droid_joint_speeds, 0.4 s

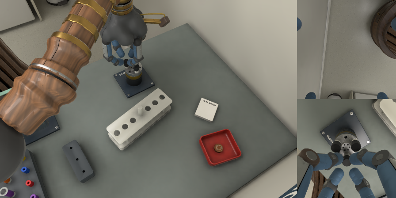R joints 41 85 -83 116 88 -99 -152, 602 -123 128, 0 0 -100, -69 -72 0, 23, tips 0 -22 179, 21 0 179, 0 21 179, -21 0 178. L joints -102 -66 104 136 82 -115 144, 468 357 108, 1 -1 -100, 0 -100 1, 195, tips 0 110 179, 110 0 179, 0 -110 179, -110 0 179. Torso joints 260. Base. Camera 688 -595 688, -1 50 -86, 100 6 2

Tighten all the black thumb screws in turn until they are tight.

[0.02, -0.02, -0.04, 0.00, -0.03, 0.04, -0.37, 0.88, 0.000, 0.000, 0.000, 0.000, 0.000, 0.000, 0.000, 0.000, 0.000, 0.000, 0.000, 0.000, 0.00, 0.00, 0.00, 0.00, 0.00, 0.00, 0.00, 0.00, 0.000, 0.000, 0.000, 0.000, 0.000, 0.000, 0.000, 0.000, 0.000, 0.000, 0.000, 0.000, -0.001, 0.000, 0.000, 0.000]
